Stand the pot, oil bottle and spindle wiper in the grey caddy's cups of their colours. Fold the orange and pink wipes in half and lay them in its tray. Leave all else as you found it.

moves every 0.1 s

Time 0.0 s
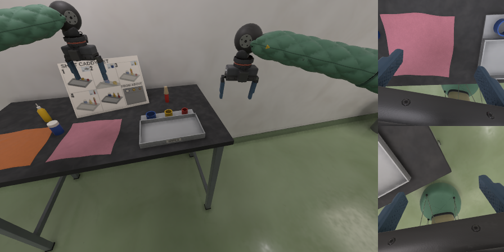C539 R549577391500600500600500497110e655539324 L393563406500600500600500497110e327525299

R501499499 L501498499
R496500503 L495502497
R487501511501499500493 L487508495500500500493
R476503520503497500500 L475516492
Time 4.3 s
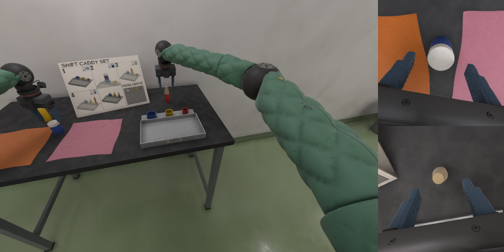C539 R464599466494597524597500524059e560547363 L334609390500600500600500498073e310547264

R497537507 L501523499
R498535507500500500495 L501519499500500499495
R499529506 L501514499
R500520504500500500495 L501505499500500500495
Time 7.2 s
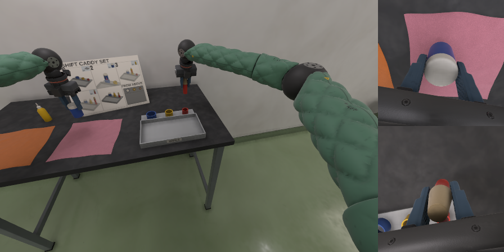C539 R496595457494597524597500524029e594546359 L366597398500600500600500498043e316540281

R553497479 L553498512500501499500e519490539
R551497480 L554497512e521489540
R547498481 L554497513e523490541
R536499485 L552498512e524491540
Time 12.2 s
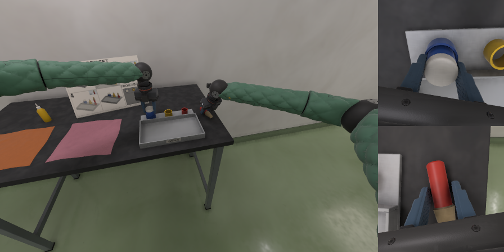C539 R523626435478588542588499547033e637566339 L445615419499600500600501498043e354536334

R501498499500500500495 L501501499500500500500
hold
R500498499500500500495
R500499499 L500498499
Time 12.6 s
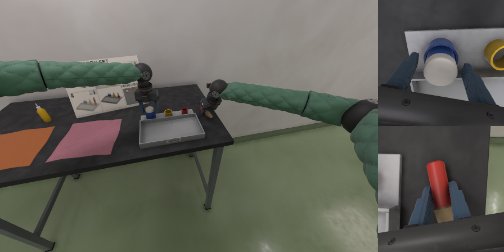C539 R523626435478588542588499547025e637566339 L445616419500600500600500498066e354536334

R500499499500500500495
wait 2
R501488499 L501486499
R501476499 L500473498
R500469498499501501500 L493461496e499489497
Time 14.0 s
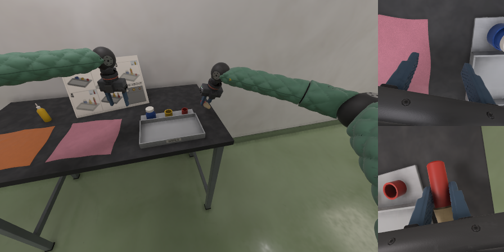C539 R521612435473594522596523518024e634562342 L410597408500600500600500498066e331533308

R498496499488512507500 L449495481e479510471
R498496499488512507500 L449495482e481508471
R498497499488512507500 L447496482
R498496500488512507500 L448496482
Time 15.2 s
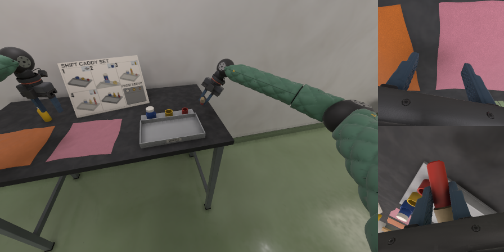C539 R518609436449586492576541449024e629570345 L342593388500600500600500498066e310545265

R498495500487513507500e492506504 L447496508500501501500
R498494500487512507500 L449496517e505493516
R498495500488512507500 L453497525
R498495501488513508500 L457496533
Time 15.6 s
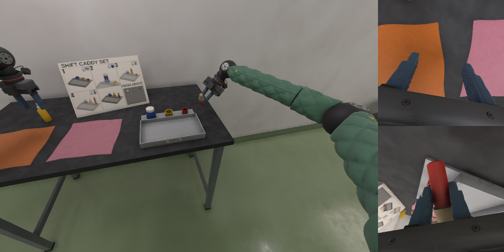C539 R516607437438578487560536429024e629572344 L320593395500600500600500497066e311544268

R498495501488512507500 L463498536
R497495501487512507500 L467497538
R497494500487512507500 L470497537e521491549
R498495501488513508500 L478497529e520491542
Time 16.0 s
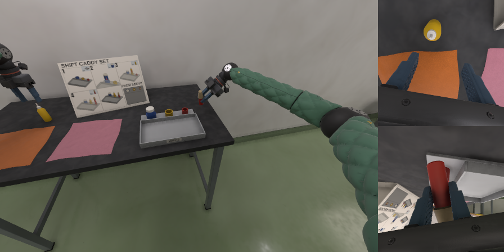C539 R515606437429569485543526413024e630576343 L304593410500600499600500497066e316541283

R498494501488513508500 L486497519
R498494500488512507500 L494497508
R497493501488512507500
R498495502488512507500 L501498499
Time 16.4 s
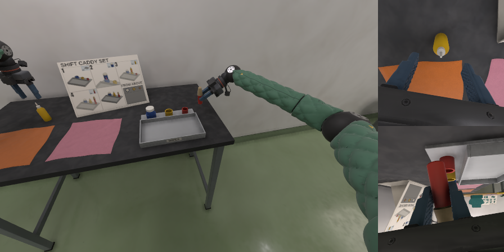C539 R513603438420558488523512404024e631579341 L300592415500600500600500497066e319538288

R499495502489511506500
R499496501492508505500
R500497500495505504500
R500497500497503502500
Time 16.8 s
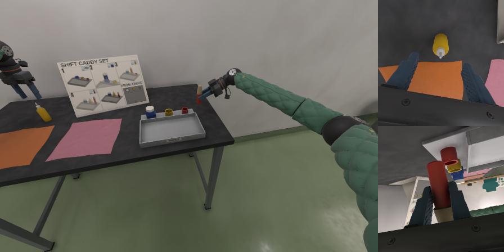C539 R512602439414551491511501401024e633582340 L300592416499600500600501497066e319538289

hold
hold
hold
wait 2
R502498498
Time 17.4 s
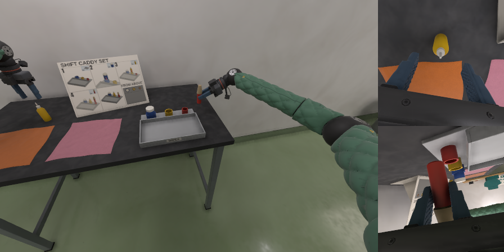C539 R512602440414550492509500400024e633582340 L300592416499600500600501497066e319538289

hold
hold
hold
L501507498
L501518497500500499495
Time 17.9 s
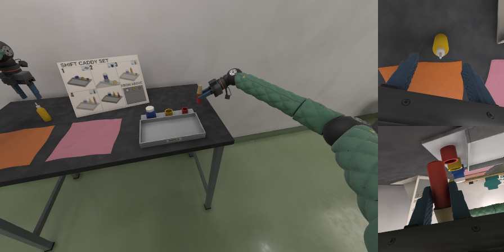C539 R513602439414550492509500400024e633582340 L300593416499600500600501497066e319539289

L500531497
L500537497
L501535498500500500495
L502527498e505508511
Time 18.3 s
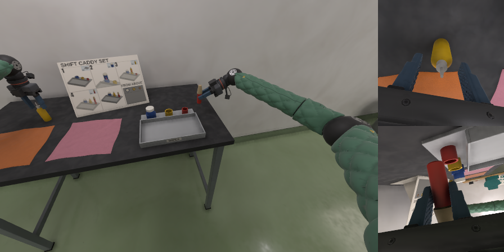C539 R513602439414551492509500400024e633582340 L300608415500600500600500497056e319544289

L502519499501500500495e506503512
L501513498e506503513
Re492502505 L501506498500500500495e506506512
L501499499
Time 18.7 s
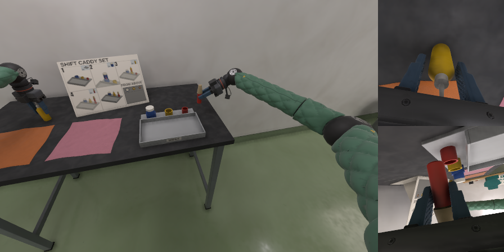C539 R513602439414550492509500400024e633581339 L300615415501600500600499497046e318545289

hold
L501498499500500500495
hold
L501497499500500500495
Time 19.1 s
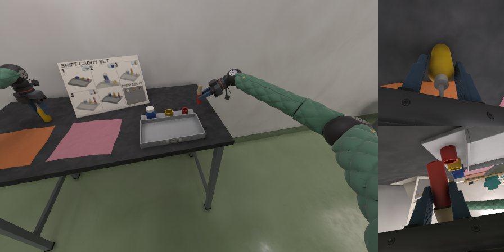C539 R513603439414550492509500400024e633581340 L300616415501600500600499497041e319545289

hold
L501498498500500500495
hold
L501498499500500501495
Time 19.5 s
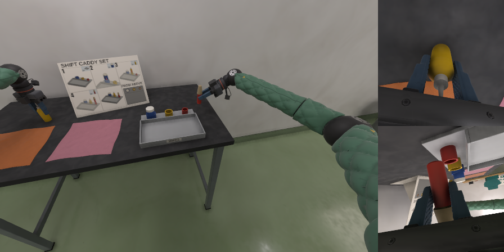C539 R513603439414550492509500400024e633581340 L300616415501600500600499497033e319545289

hold
hold
hold
L501486498
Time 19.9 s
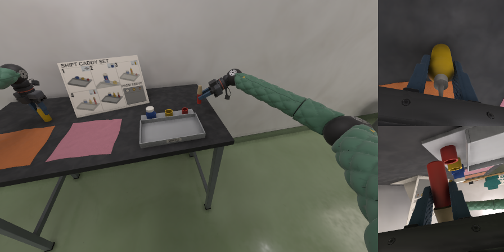C539 R512603439414550492509500400024e633581340 L300616415500600500600500497033e319545289

L502472498
L503457496
L507451492
L515455481e497490491
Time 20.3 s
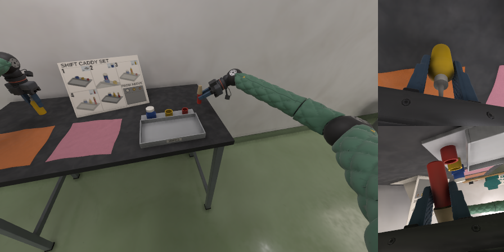C539 R513603439414550492509500400024e633581339 L301601414500600500600500497033e318542286

L525465470e492495480
L531480461500500499500e489500472
L537491459
L541497461
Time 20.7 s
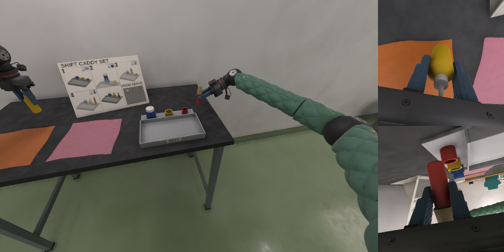C539 R513602439414550492509500400024e633581340 L313592400500600501600500497033e312542272

L545499466
L550499472
L554499479
L556499488
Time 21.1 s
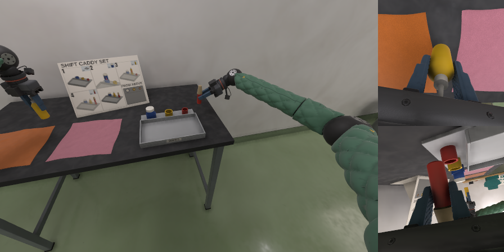C539 R513602440414550492509500400024e633581340 L334592388500600501600500497033e309545263

L556499497e506491520
L558499504
L556497509
L555498513
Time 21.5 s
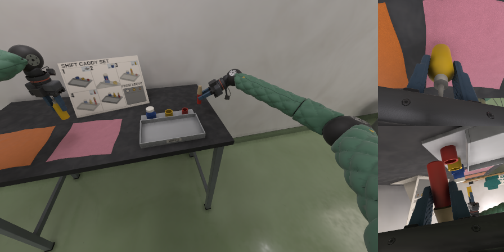C539 R512603440414550492509500400024e633582340 L357592390500600500600500497033e311542271

L553498515
L555498515e518486542
L555498515e520485543
L552497515e521488542
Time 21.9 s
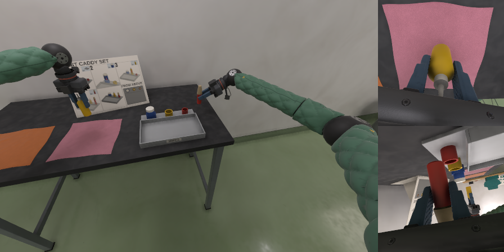C539 R512603440414550492509500400024e633582340 L379592396500600500600500497033e317537285

L554497516e524491545
L553497515e525491543
L554498515e528489544
L554498515
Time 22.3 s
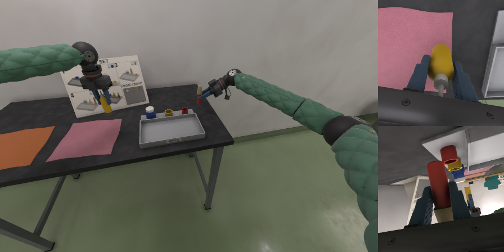C539 R512603439414550492509500400024e632581340 L402592404500600500600500497033e326533301

L554497516
L553497515
L553497515e536492542
L553498515501499500500
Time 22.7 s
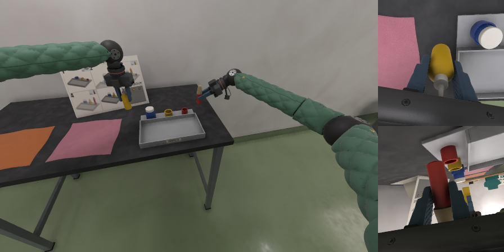C539 R512603439414550492509500400024e632581339 L424592411500600500600500497033e338529317

L553497515
L555498515e542498540
L554497516e543498538
L553498515e545499537
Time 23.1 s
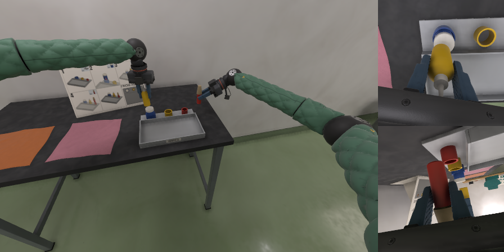C539 R512603439414550492509500400024e632581339 L447591418500600500600500498033e354526331

L551500514e544502534
L548508513e544505532
L541516511e539510528
L526518507e527514520
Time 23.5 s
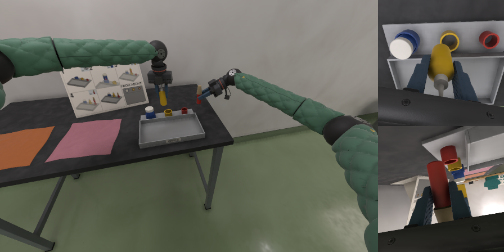C539 R512603439414550492509500400024e632581339 L467595424500600500600500498033e369526343

L511516502e515513512
L502510499e509509507
hold
hold
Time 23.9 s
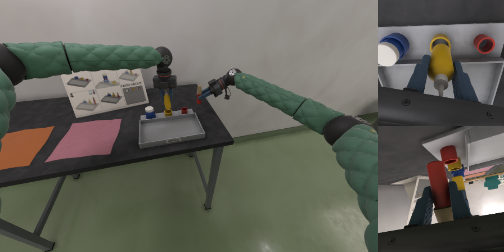C539 R512603439414550492509500400024e632581339 L470600425500600501600500498033e371528345

hold
hold
hold
L499499499
hold
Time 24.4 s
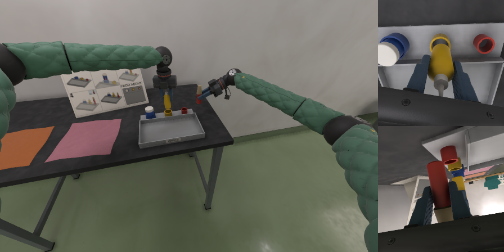C539 R512603439414550492509500400024e632581339 L469600425500600501600500498033e371528345

L499498499
hold
hold
hold
L500504499
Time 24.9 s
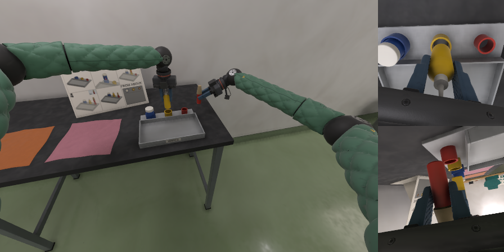C539 R512603439414550492509500400024e632581339 L469600425500600501600500498033e371528345

L500508499499500500500
L500510499
L500510499
L500510498
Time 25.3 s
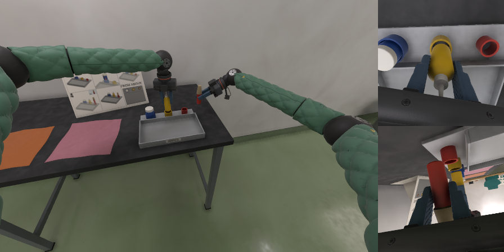C539 R512603439414550492509500400024e632581339 L469605425500600500600500498033e372531345

L500509498
L500510499
L500512499
L500514499
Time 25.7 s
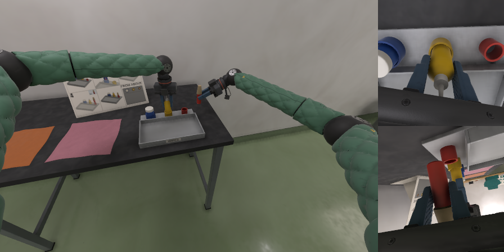C539 R512603439414550492509500400024e632581339 L469610425500600500600500498033e372533346

L500513499500500500523e508509506
L499507499
L500501499
hold
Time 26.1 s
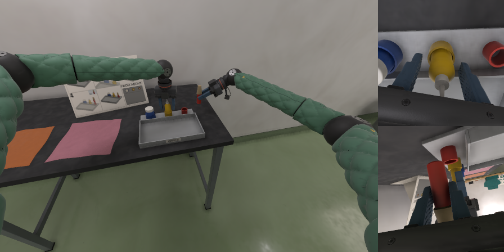C539 R512603439414550492509500400024e632581339 L469614425500600500600500498056e372534346

hold
hold
L499487499
L499474499
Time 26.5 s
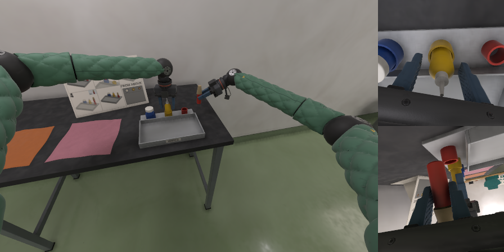C539 R512603439414550492509500400024e632581339 L469611425500600500600500498056e372534346

L500460499
L499451498e506483500
L495451498500503500500e503482498
L490458497500506500500e500487497
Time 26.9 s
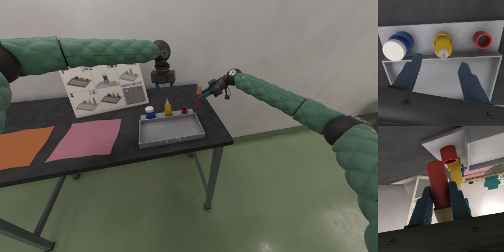C539 R512603439414550492509500400024e632581339 L468592425500600500600500495056e370526344

L481475495500511500500
L474489494500516500497
L469500493500518500500
L468502493500519500500
